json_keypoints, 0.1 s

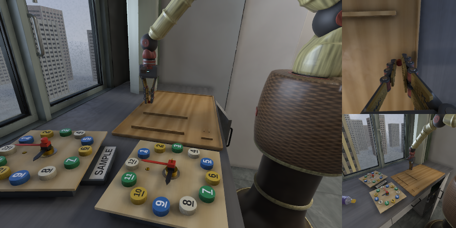R 726 72 44, 0 0 -100, 97 24 0, 12. Base. Camera 300 835 334, 34 -86 -39, -92 -38 5
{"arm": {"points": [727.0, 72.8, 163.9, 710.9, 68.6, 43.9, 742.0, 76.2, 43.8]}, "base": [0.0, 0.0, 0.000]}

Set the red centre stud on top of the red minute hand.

{"arm": {"points": [704.4, 104.2, 189.3, 693.8, 101.4, 69.4, 713.4, 106.2, 69.2]}}
